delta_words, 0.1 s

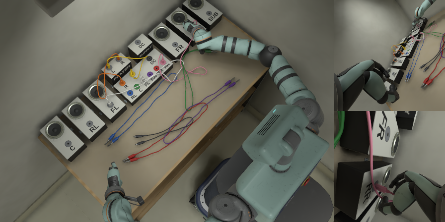R 127 1327 926, 33 57 75, -91 0 41, 15, tips 14 20 92, 15 59 92, 5 36 60. L -187 1190 179, -8 96 25, 29 26 -92, 12, tips 14 -22 90, 14 -57 91, 5 -37 62. Base. Camera 1421, 0 94 34, 100 0 0

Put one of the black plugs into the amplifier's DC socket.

R right 0 tipaway 0 close 2t500501499i500498500m500500502 L down 1 tipaway 0 open 1t500500500i500500500m500500500 B500500500
